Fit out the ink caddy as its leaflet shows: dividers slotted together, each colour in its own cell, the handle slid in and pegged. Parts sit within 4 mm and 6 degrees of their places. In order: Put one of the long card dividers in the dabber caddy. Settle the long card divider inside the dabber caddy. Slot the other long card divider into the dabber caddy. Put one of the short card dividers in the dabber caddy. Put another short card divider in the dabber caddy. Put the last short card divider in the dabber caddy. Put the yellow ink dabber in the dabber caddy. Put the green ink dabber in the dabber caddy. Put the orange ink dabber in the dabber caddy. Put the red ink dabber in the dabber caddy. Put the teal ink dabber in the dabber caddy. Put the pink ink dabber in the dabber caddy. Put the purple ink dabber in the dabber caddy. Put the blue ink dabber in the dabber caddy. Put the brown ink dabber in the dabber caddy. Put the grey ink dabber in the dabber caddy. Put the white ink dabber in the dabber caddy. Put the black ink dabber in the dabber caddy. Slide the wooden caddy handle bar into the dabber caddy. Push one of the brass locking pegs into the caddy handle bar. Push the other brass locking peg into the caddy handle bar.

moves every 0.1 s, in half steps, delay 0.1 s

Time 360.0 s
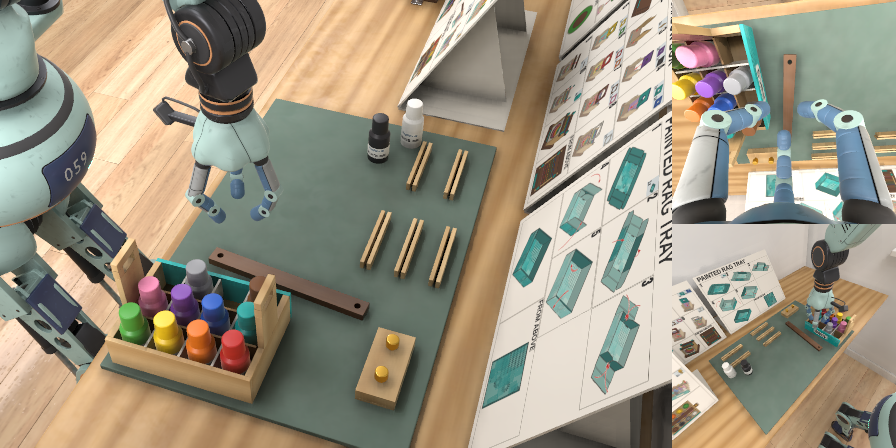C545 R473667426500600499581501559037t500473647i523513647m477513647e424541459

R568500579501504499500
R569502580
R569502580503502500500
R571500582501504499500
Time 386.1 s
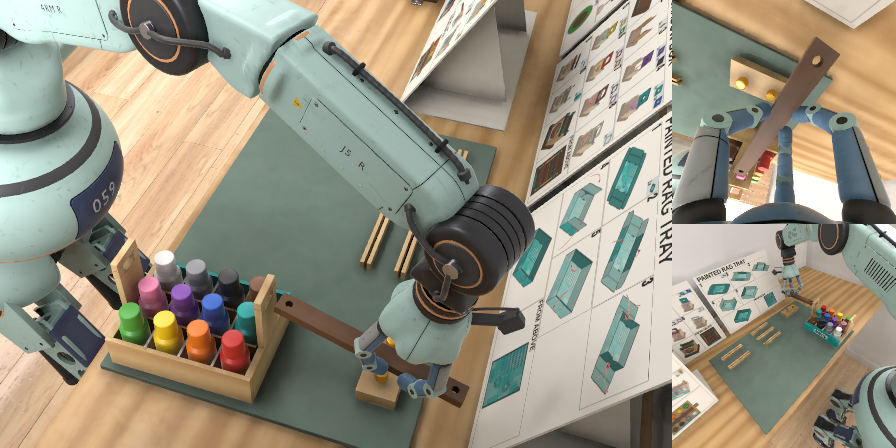C545 R520678371479597514456503410025t500475646i515510644m485510644e468593414

R494500503501500507500i500495499m501494498
R493504501501500504500
R490506498
R490506495
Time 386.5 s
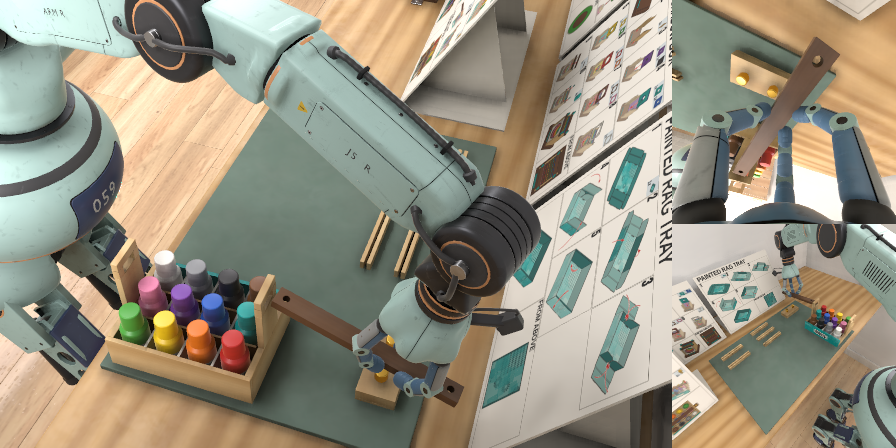C545 R519678371475596514456502410025t500475646i515510644m485510644e468594414

R490506495
R492504497
R493500501499498499500
R496494504496496496500i497497498m502497498
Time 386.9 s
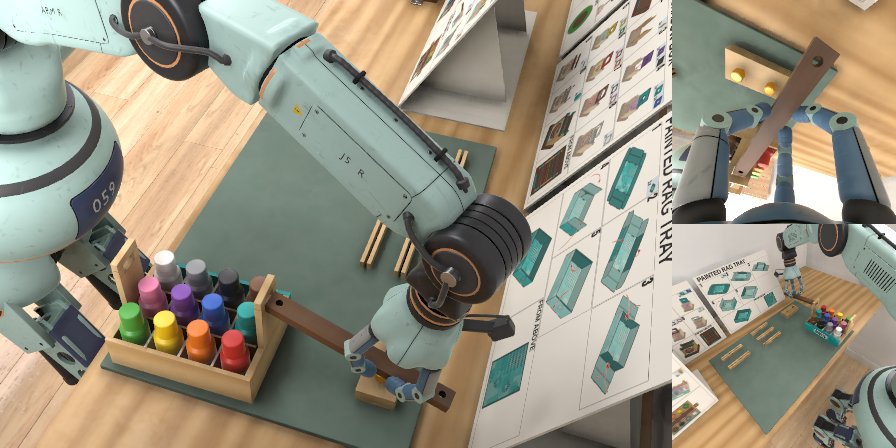C545 R517679371475596514456502410025t500475646i515510644m485510644e468593413

R496492504
hold
R500500500
hold
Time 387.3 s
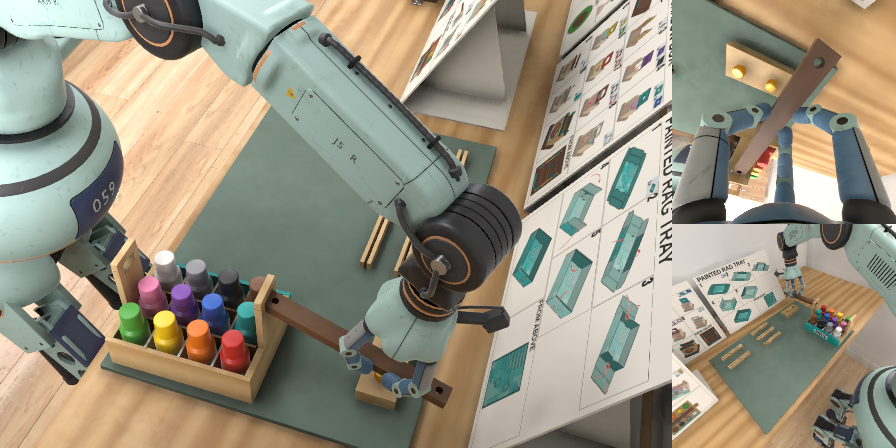C545 R516678371476596512458501409025t500475646i514511644m485511644e467589415

Rt500507498i499495499m503496499
hold
hold
R500496503500496497500
R498490510497492491500
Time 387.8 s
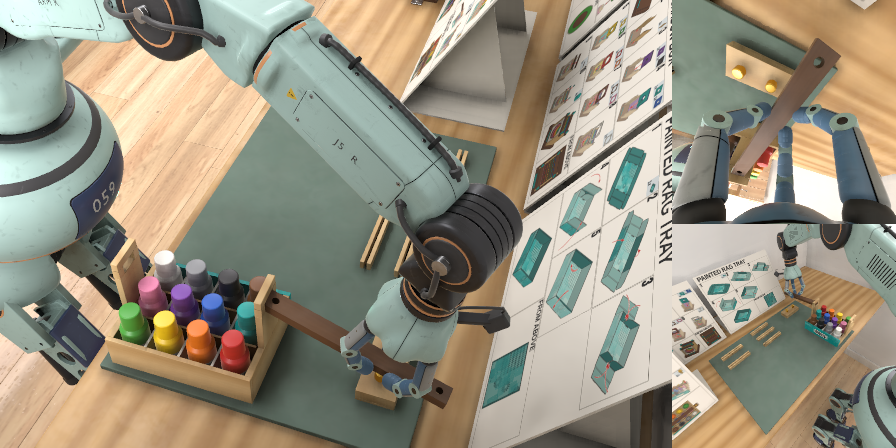C545 R516678371476596512458501409025t500475646i515511644m485511644e467588415

R492482518496488487500
R482476525496486487500
R461480528497488491500
R441486531500492497500
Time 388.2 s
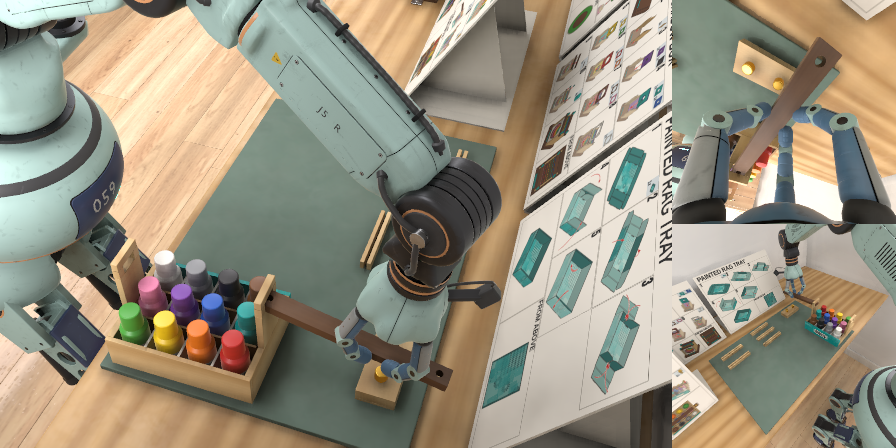C545 R514674375484598508466502406024t500475646i515511644m487510644e462573420

R427490533501494501500t500508497i498494498m498497500
R425488531500494503500
R440490526
R457494518501498501500i498495499
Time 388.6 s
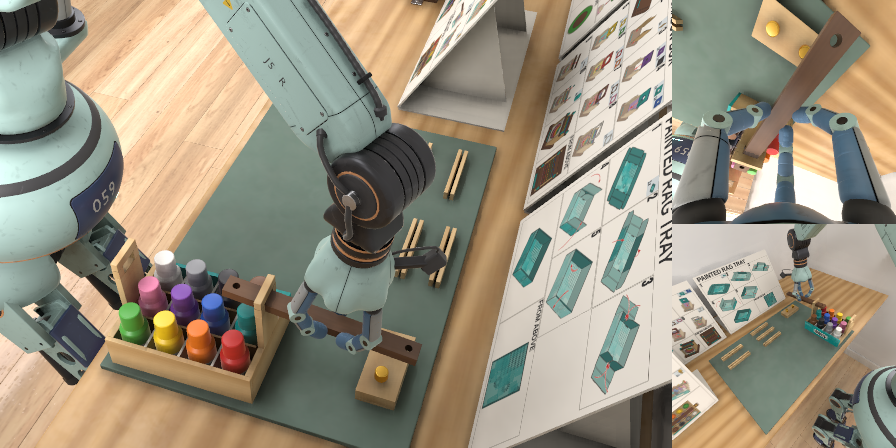C545 R499672382484598507471502404024t500475646i515511644m487510643e454560425

R476498509501498501500t500503499i499498500m500498500
Rt500499500i501500500m499500500
Rt500497500i503501500m498501500
Rt500496500i504502500m496502500
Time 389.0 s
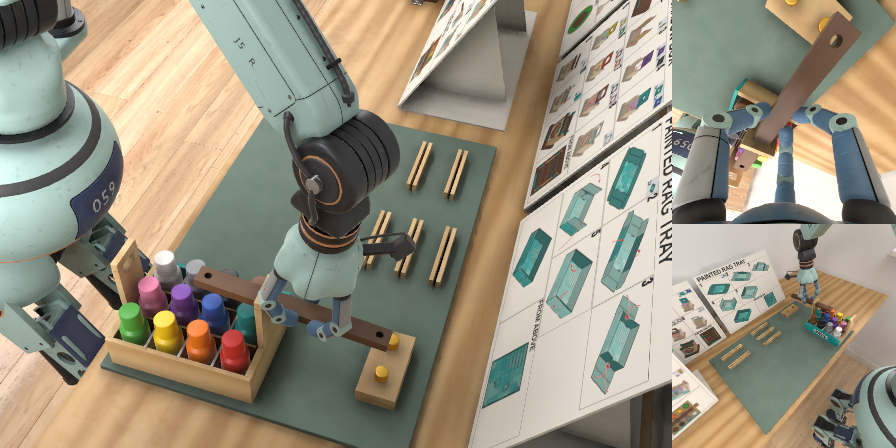C545 R494672384483598507472502404025t500473647i515511644m487511644e453558425

Rm497502500
Rt500499500i503502501m496502501
Rt500501500i505501501m494502502
Rt500499500i507502502m492502502
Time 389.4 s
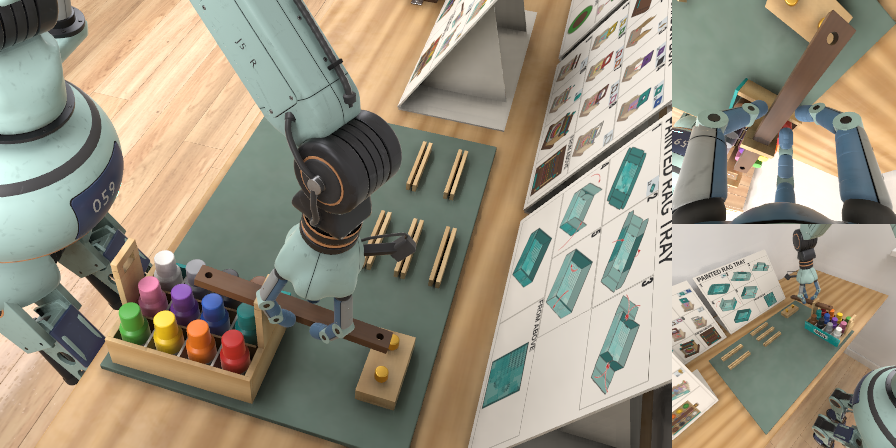C545 R494672384483598507472502404033t500470647i519513645m483513644e453558425

R500492500t500499500m493502502
R499478501i504502501m495501501
R491462503i503501501m497501501
R479446506499500499500
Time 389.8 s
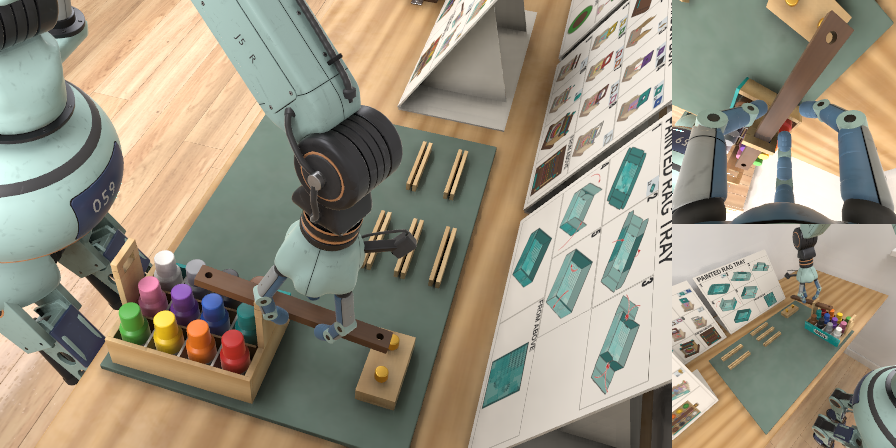C545 R494668384483598507472502404042t500470647i525515646m476515646e451556427

R456458514497502494500
R430482522495502491500m499500500
R417498525493502490500
R419502524496502490500
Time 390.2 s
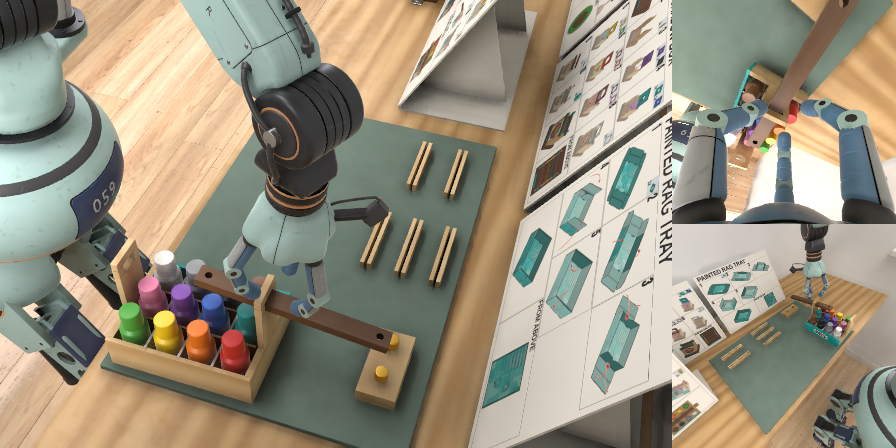C545 R485662387487599505471501404044t500470647i526515647m475515646e443547432

R436502519496502493500
R459500511497502497500
R480500508
R494500503500500500500
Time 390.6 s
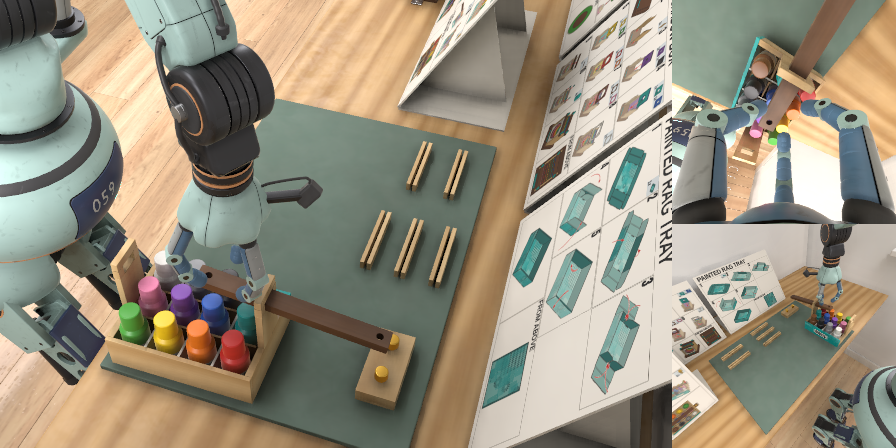C545 R470662391493600502470500405044t500470647i526515647m474515646e433540437

hold
hold
hold
R499518501500498500500
R496532501t500501500i499499500
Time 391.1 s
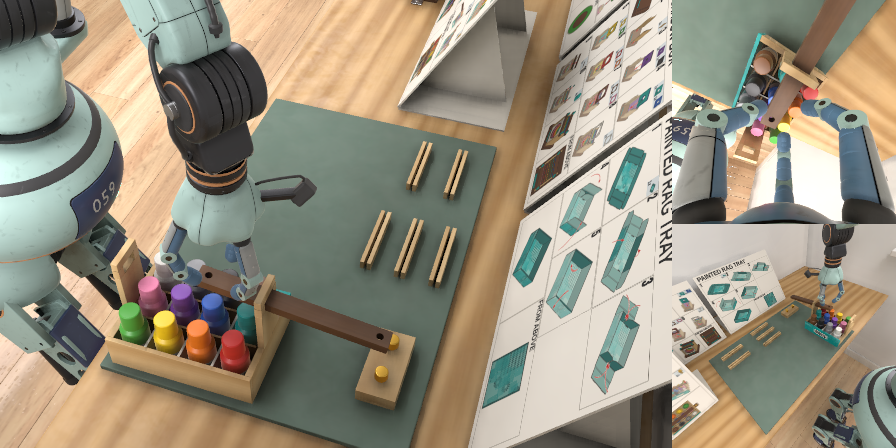C545 R470662392493600502470500405044t500470647i526515647m474515646e434540437

R499532501500498500500t500504499i494496498m505497499
R500524500t500505500i495497500m504498500
R500514500t500505500
R500506500t500504501i497498501m503498501
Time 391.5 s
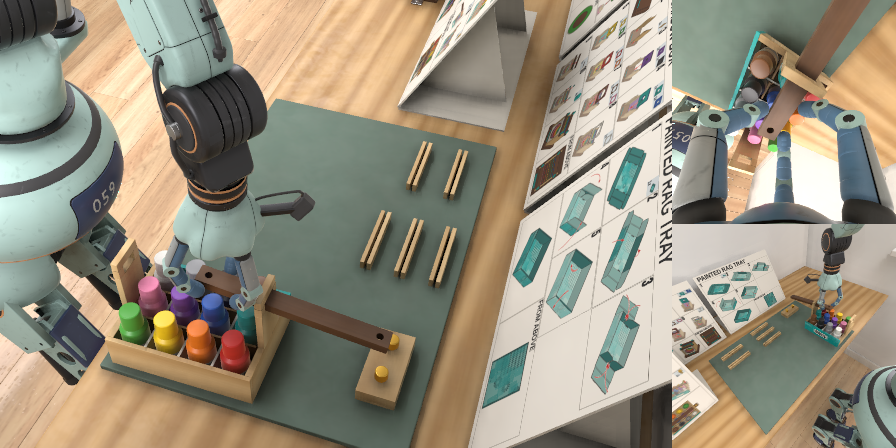C545 R470669392493600502471500404036t500473646i522513646m477513646e436542435

Rt500499500i496498500m503498500
R499500501t500499500i499499500m504497500
R493500501501500499500t500504499i497498499m502498499
R487500504500502497500t500508498i493496497m506496497
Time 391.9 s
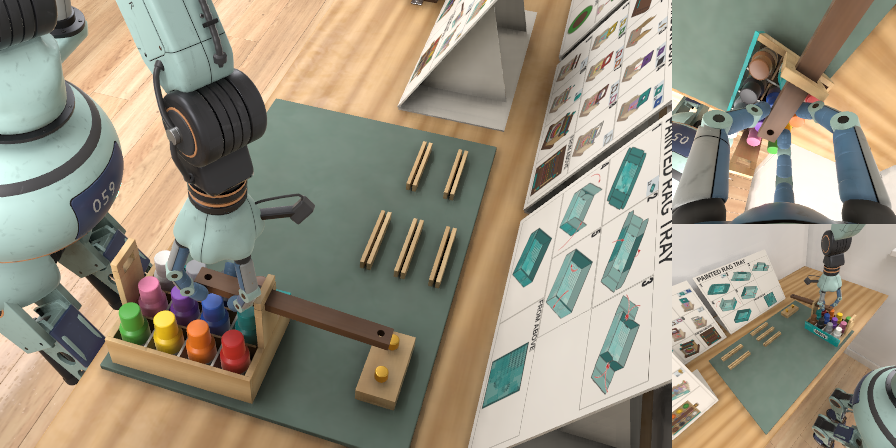C545 R470669392493600502471500404033t500473647i520512647m480512647e436542435

R481498504500502497500t500509497i492495496m507496496
R480498505500502497500t500509497i492494496m507495497
R480500505500502497500i496495498m504495498
R484500504t500506498i498496499m502496499
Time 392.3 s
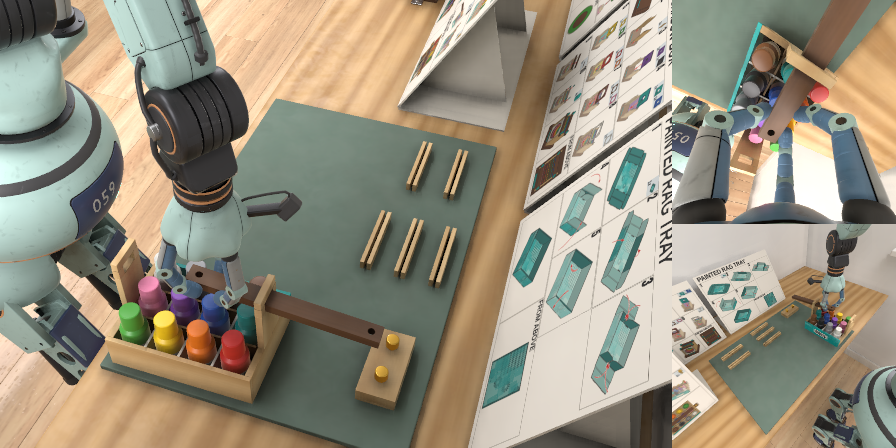C545 R466669393496600502470501405026t500476647i515511645m484512645e433540436

R490498501501500499500t500502500i500499500m500499500
Rt500499500i501501500m499501500
R500500500t500497500i503502500m497502500
Rt500495499i505503500m495502500
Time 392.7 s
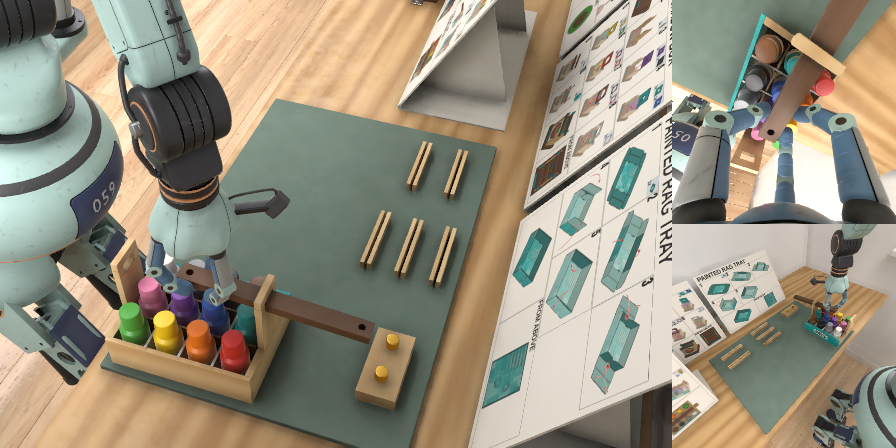C545 R464669393497600503469502405028t500474647i515512645m484513645e432540436

hold
Rt500498500i505502501m496501501
Ri505501501m496501501
R500498500i506501501m495501501
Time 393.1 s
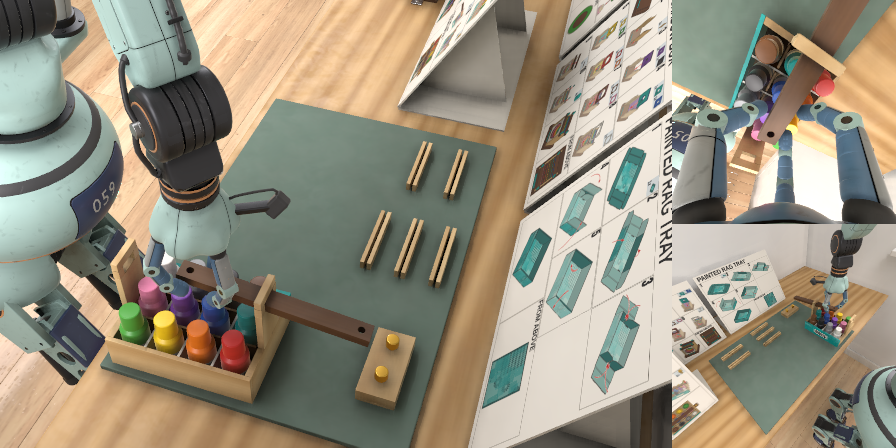C545 R464669393497600503470502405038t500470647i521514646m479514645e432540436

R507490499499500501500
R516484496t500499500m497501501
R526486495500500503500
R529494492500500506500
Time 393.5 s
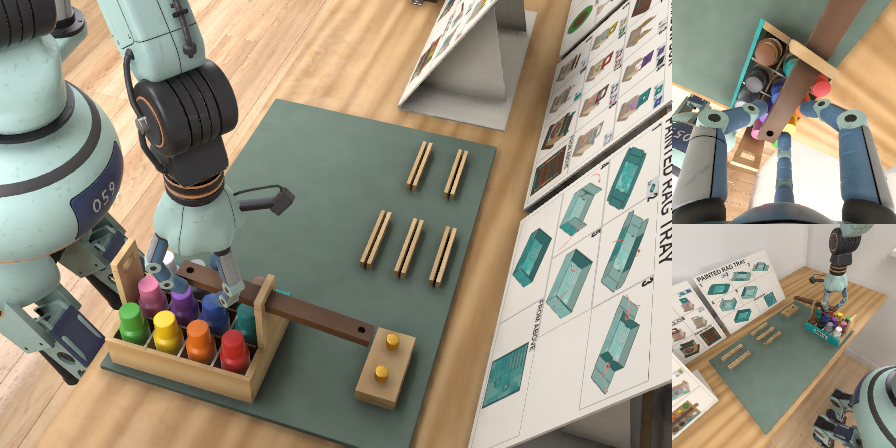C545 R466667393496600502469501405043t500470647i525515646m475515646e433540437

R521498494i501500500m499500500
hold
hold
hold
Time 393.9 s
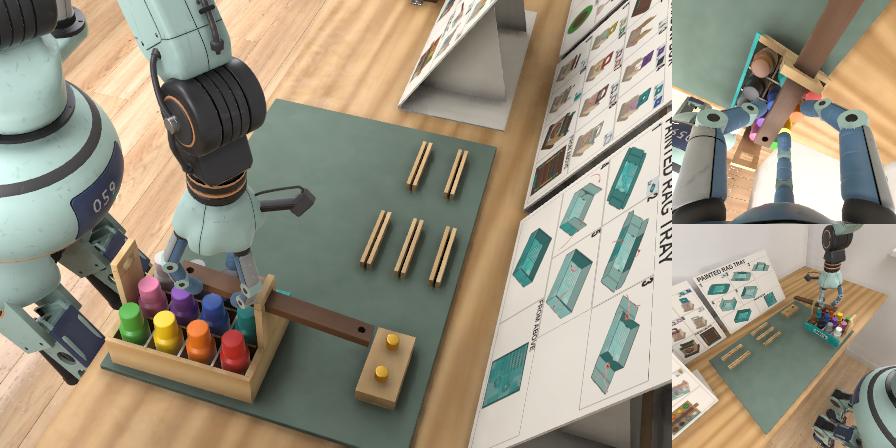C545 R470666392494600502470500405045t500469647i526515646m474515647e435541436

hold
R499502499500498500500
R499504499500496500500t500501500m501499500
R499512499500496500500t500505499i495497499m505497499
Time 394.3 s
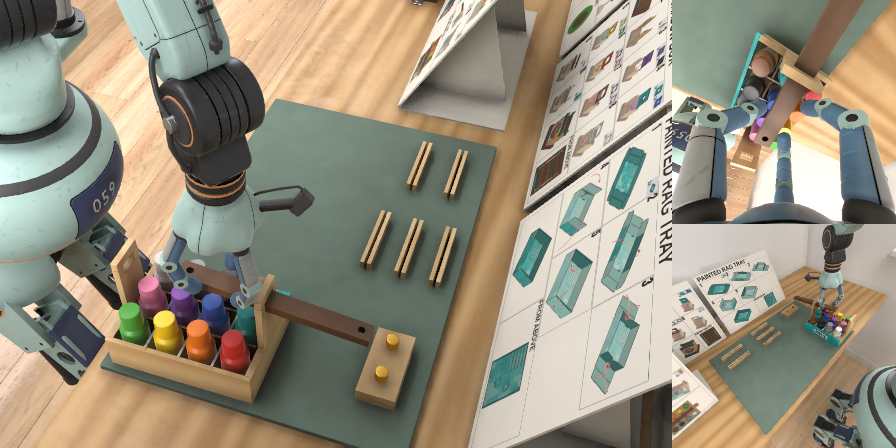C545 R470666392494600502470500404045t500469647i526515646m474515647e435541436

R501518499t500505500i496498500m504498500
R501514499t500505500i496498500m504498500
R500506500t500505500i497498500m503498500
Rt500505500i497498500m504497500
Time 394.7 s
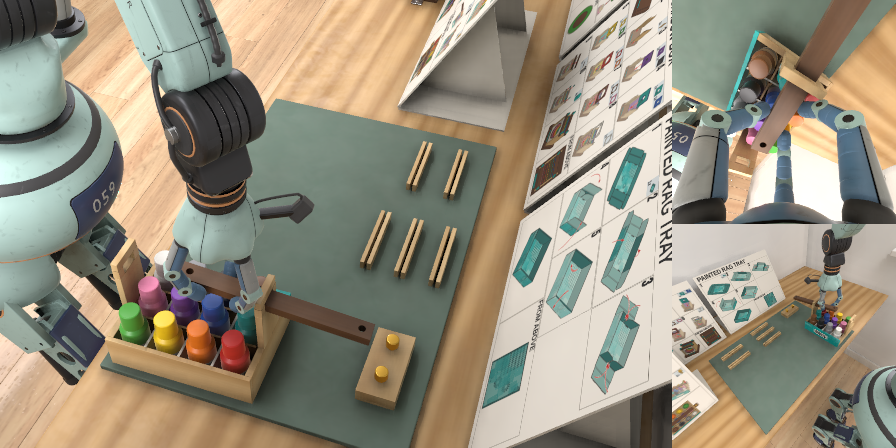C545 R470669391494600502472500404036t500474647i522513646m478513647e436542434

R497500500t500500499i496498500m504497500
R490502504499500496500t500502499i499499500m501498499
R479502506499502493500t500506497i496497498m505496497
R466502510498504489500t500510497i495496497m506495496
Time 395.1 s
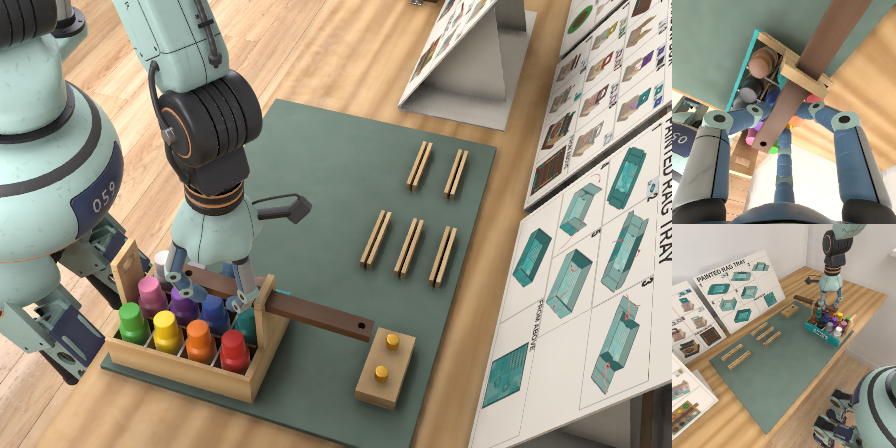C545 R468670392496600502472500404032t500475647i520512646m480512647e434541435

R457504513496504484500t500509497
R450504517496502487500i496496498m504495498
R447504517499502493500t500507498m502494499
R456502514i498495499
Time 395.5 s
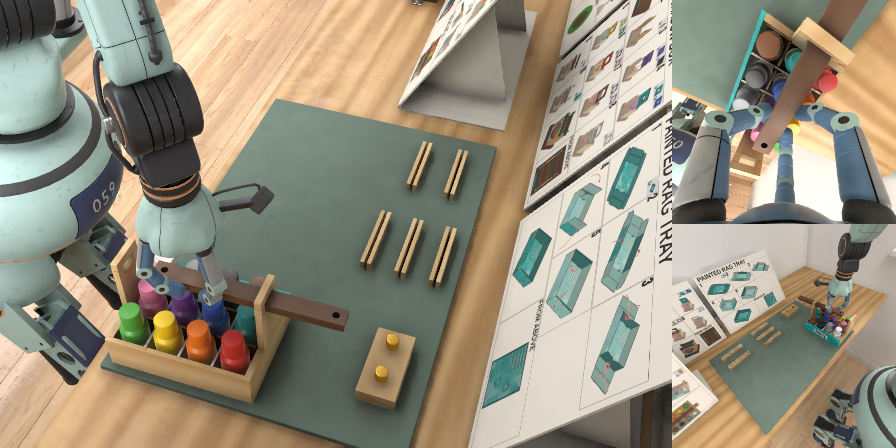C545 R459670395505600500469501405028t500476646i517512645m483512645e427537438

R471500510499500499500i499495499
R486500505
R496500501
Rt500508497m501494499
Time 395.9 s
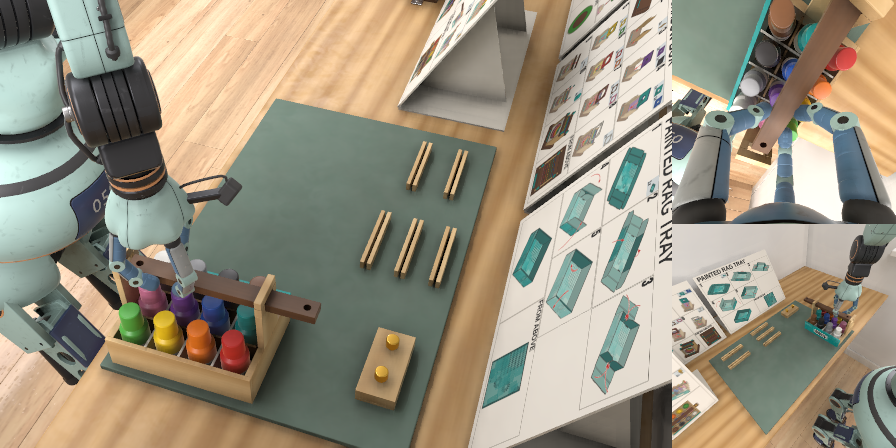C545 R453670397506600499469501405028t500476647i517511645m483512645e426536439

hold
R500500500
hold
Ri500495499m500494499
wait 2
R499500501
R498500504500504500500
R498500504
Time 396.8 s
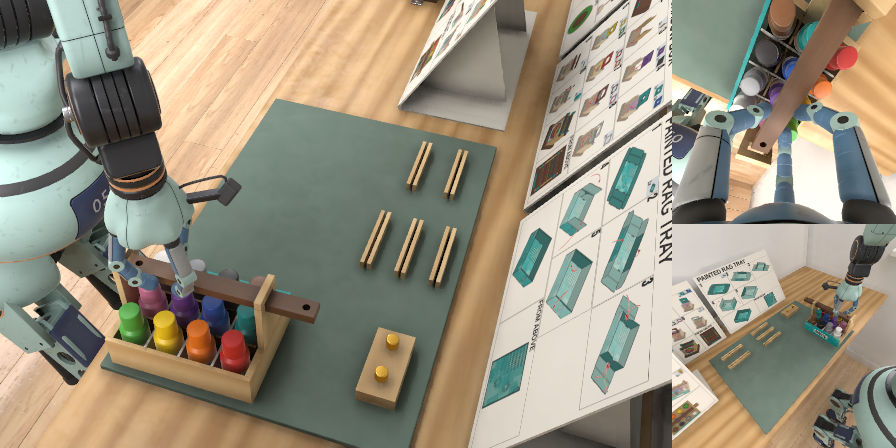C545 R453671397506600499469501405028t500475647i517511645m483511645e425536440

R497500503
R496502501500500497500
hold
R497502500
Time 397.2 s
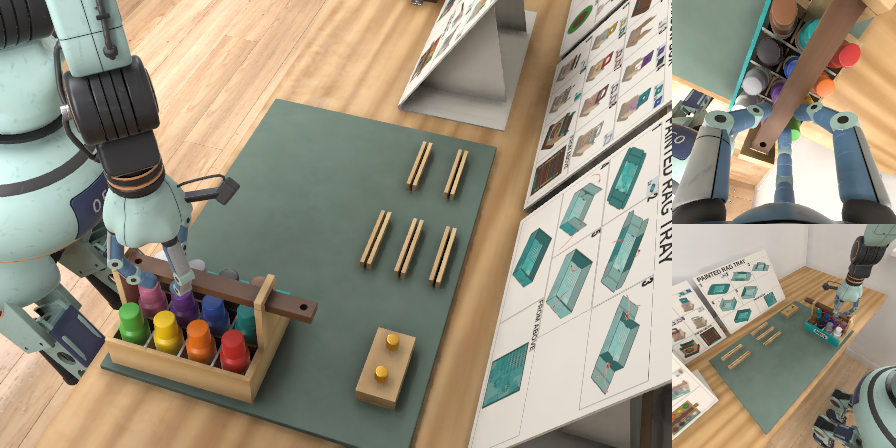C545 R453671398507600499467501405028t500475647i517511645m483511645e425535440

hold
R496500501
R491500503
R489500502
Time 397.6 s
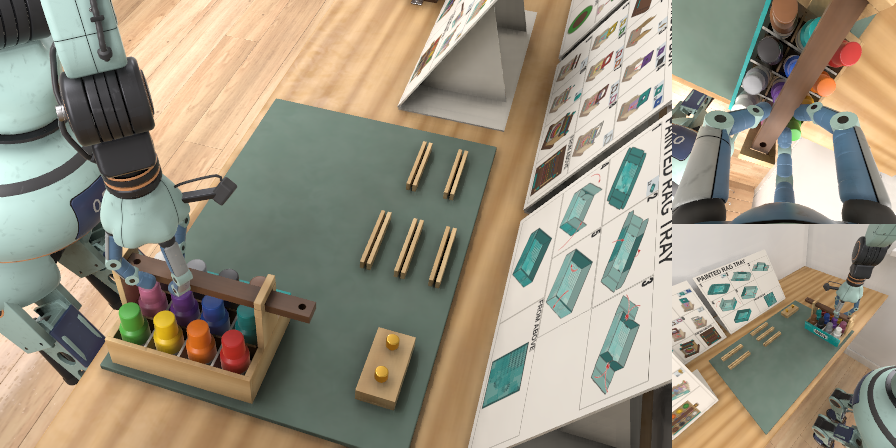C545 R452671398507600499467502405028t500475647i517511645m483511645e425535440

R490500504
hold
hold
hold
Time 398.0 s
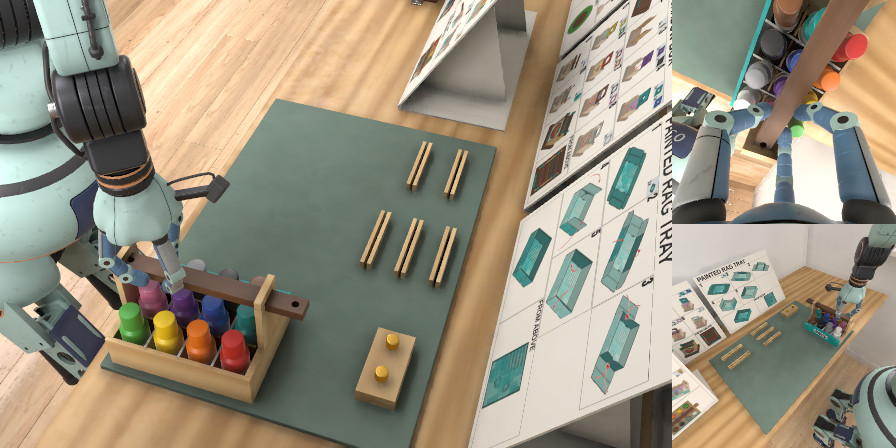C545 R450671399507600499468501405028t500475647i517511645m483511645e424535440

hold
R501496499504500502500t500509496i501495499
R500494497506500503500
R499498499504500502500
hold
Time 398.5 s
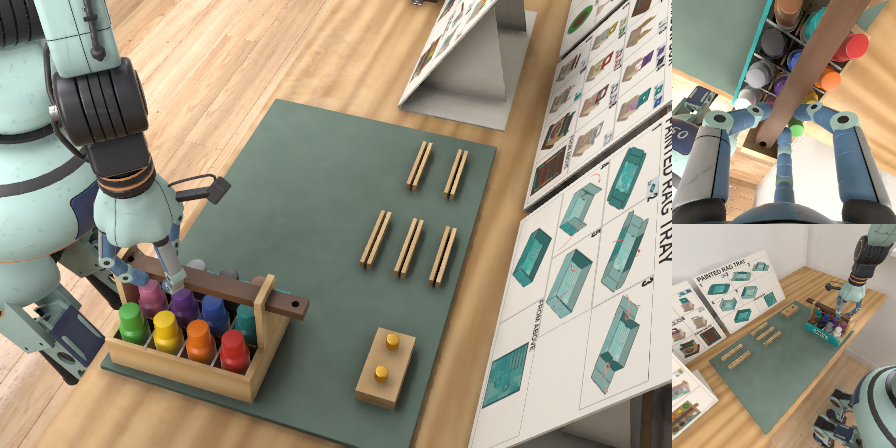C545 R450671398506600502468504405028t500475647i518510645m482511646e424535439

hold
R499500501
R499500501499500499500
R499500501
R494500503
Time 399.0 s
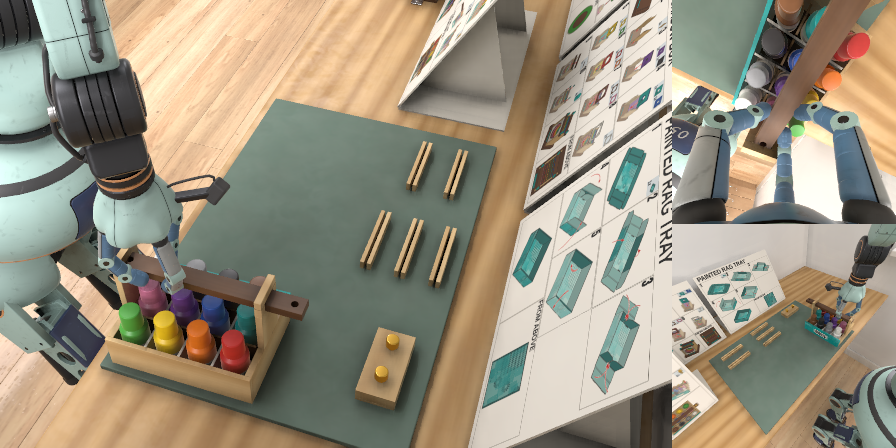C545 R450671399507600501467504406028t500475647i518510645m483511646e424535440

R491498503
R500500500
hold
hold
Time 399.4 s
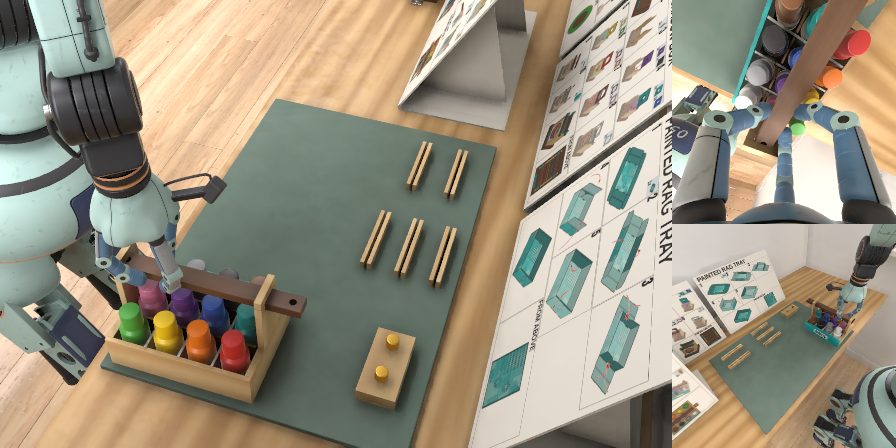C545 R450671399507600501468504405028t500475647i518510645m483511646e424535440

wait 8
R499502501
R499502501500500497500
hold
R499502501
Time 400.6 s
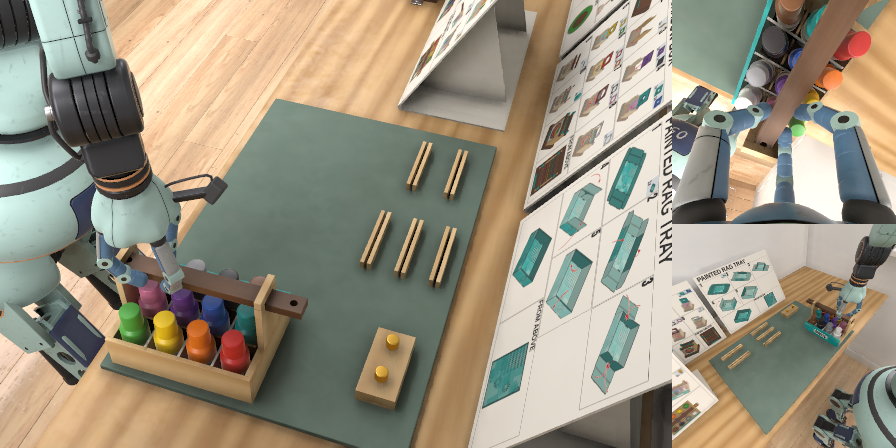C545 R450671399508600501468504405028t500475647i518510645m483511645e424535440

R496502501
R500500500
hold
hold
